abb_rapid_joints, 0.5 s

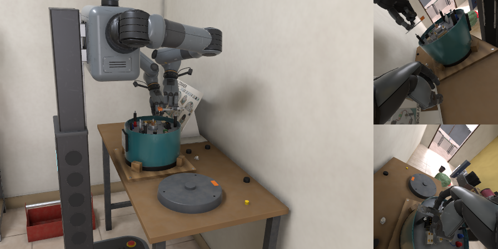R joints 85 10 -91 101 103 -103 -140, 327 63 247, 0 0 -100, -37 -93 0, 5, tips 17 31 107, 25 59 109, 6 45 64, -14 43 56. L joints -1 91 -40 117 116 -36 -81, 331 330 133, 0 0 -100, -17 99 0, 22, tips 17 -28 123, 25 -66 124, 6 -66 124, -13 -41 67. Torso joints 767. Base. Camera -178 -1300 682, 37 87 -33, 93 -37 5
T_ROB_R: MoveAbsJ [84.7,10.2,-91.3,101.2,102.9,-102.8,-140.2], vmax, fine, tool0;
T_ROB_R: g_MoveTo 4.9;
T_ROB_R: Set_thumb [16.7,30.8,107.1];
T_ROB_R: Set_index [25.1,59.4,109.3];
T_ROB_R: Set_middle [5.6,45.0,63.6];
T_ROB_R: Set_ring [-13.5,42.6,56.5];
T_ROB_L: MoveAbsJ [-1.4,90.5,-39.9,117.4,115.8,-36.4,-81.2], vmax, fine, tool0;
T_ROB_L: g_MoveTo 22.1;
T_ROB_L: Set_thumb [16.8,-27.5,123.0];
T_ROB_L: Set_index [25.3,-66.2,124.4];
T_ROB_L: Set_middle [5.6,-66.1,124.1];
T_ROB_L: Set_ring [-13.1,-40.5,66.6];
Set_torso [767.2];
Set_base [0.0,0.0,0.0];

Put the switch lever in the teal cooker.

T_ROB_R: MoveAbsJ [86.2,7.9,-92.9,102.7,100.8,-102.9,-144.2], vmax, fine, tool0;
T_ROB_R: g_MoveTo 0.0;
T_ROB_R: Set_thumb [18.8,41.6,102.6];
T_ROB_R: Set_index [24.1,47.4,102.3];
T_ROB_R: Set_middle [5.6,45.0,63.5];
T_ROB_R: Set_ring [-13.3,41.8,56.9];
T_ROB_L: g_MoveTo 22.4;
T_ROB_L: Set_thumb [16.9,-27.9,123.1];
T_ROB_L: Set_index [25.2,-66.4,124.0];
T_ROB_L: Set_middle [5.6,-66.2,124.1];
T_ROB_L: Set_ring [-13.2,-40.5,66.7];
Set_base [-0.1,0.0,0.0];
